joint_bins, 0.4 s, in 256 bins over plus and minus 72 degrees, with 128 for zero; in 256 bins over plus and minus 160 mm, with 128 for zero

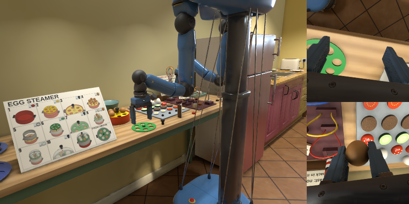R joints -27 -1 131 0 -115 15, 397 -52 190, 23 12 -97, -22 97 7, 36. L joints 82 -6 122 0 -115 -82, 122 513 107, 0 1 -100, 0 100 1, 94. Torso joints 809. Base. Camera -666 1062 446, 75 -61 -25, -64 -77 -5

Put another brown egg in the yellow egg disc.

112 151 94 128 127 152 88 128 128 128 128 128 128 255 128 128 128 128
